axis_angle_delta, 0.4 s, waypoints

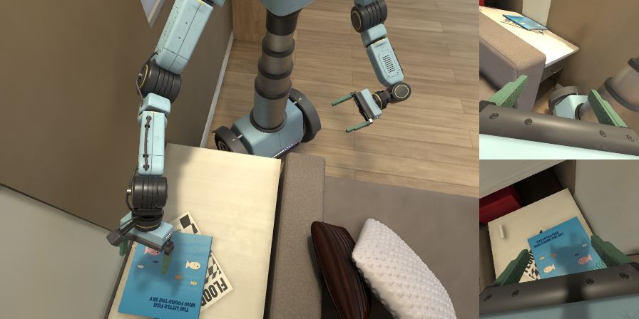R 386 -744 809, 35 -53 -77, -83 -56 1, 110. L 325 68 688, -30 -91 -29, -95 28 11, 110. Camera 585 -574 1505, -37 24 -90, 58 82 -2

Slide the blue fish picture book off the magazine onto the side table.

right position: 0.0 0.0 -5.6
left position: 0.0 0.0 -5.6
